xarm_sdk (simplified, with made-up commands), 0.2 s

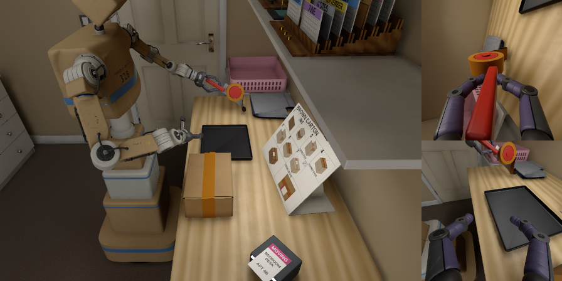R 381 -122 138, 27 84 -47, 95 -30 0, 69, tips 0 -43 146, 0 43 146. L 511 333 162, 90 -8 -43, -43 -28 -86, 15, tips 0 15 146, 0 -17 146. Base. Camera 497 -1169 872, -2 80 -60, 100 1 -2
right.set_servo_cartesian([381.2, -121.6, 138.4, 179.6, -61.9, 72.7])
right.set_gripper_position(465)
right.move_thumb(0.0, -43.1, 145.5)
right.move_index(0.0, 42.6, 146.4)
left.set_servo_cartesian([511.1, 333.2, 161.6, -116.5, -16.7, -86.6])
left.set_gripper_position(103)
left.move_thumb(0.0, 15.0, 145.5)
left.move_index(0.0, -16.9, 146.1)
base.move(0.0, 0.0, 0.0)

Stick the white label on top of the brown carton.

right.set_servo_cartesian([381.1, -121.4, 138.5, 179.6, -61.9, 72.7])
right.set_gripper_position(469)
right.move_thumb(0.0, -42.6, 145.6)
right.move_index(0.0, 42.6, 146.3)
left.set_servo_cartesian([502.4, 329.7, 150.4, -114.6, -26.0, -78.6])
left.set_gripper_position(4)
left.move_thumb(0.0, -9.8, 133.3)
left.move_index(0.0, 21.5, 122.1)
base.move(0.0, 0.1, 0.0)
